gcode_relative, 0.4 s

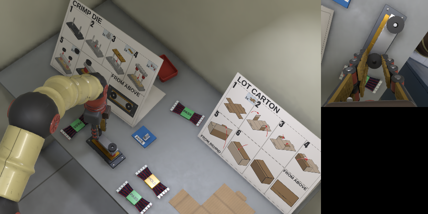R 633 -44 873, 0 0 -100, -100 -3 0, 26. Base. Camera -167 -394 2489, 51 9 -86, 27 -96 6

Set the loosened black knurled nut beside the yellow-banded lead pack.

G91 G1 X0.0 Y0.5 Z0.1 A0.3 B-0.4 C47.6 S15.8
